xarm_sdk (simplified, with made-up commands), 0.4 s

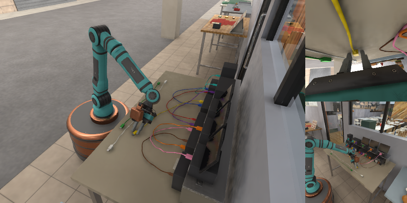R 528 -477 17, -30 -67 -68, 91 -41 0, 27. Camera 773 -1183 783, -17 79 -60, 98 22 1
arm.set_servo_cartesian([528.4, -477.5, 17.1, -179.7, 47.3, 66.1])
arm.set_gripper_position(207)

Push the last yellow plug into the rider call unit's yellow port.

arm.set_servo_cartesian([528.1, -477.6, 17.8, -179.7, 47.2, 66.1])
arm.set_gripper_position(0)
